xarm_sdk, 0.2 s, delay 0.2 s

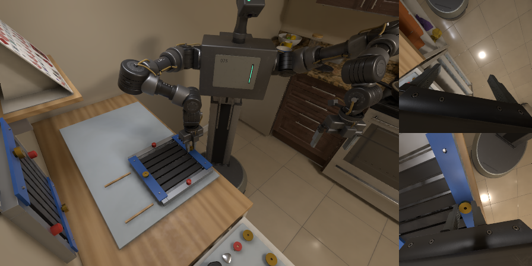R 394 -189 910, 0 0 -100, -64 77 0, 26. L 517 346 1119, 0 0 -100, 0 100 0, 110. Base. Camera 1080 -122 1621, -75 -3 -66, -8 100 4
right.set_servo_cartesian([393.6, -188.9, 909.7, 179.9, 0.1, -140.4])
right.set_gripper_position(204)
left.set_servo_cartesian([517.2, 345.5, 1119.0, -180.0, 0.0, -180.0])
left.set_gripper_position(850)
base.move(0.0, 0.0, 0.0)

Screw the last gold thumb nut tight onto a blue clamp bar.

right.set_servo_cartesian([394.4, -189.7, 909.6, 179.8, 0.1, -147.8])
right.set_gripper_position(129)
left.set_servo_cartesian([517.5, 345.4, 1119.0, -180.0, 0.0, -180.0])
base.move(-0.1, 0.0, 0.0)
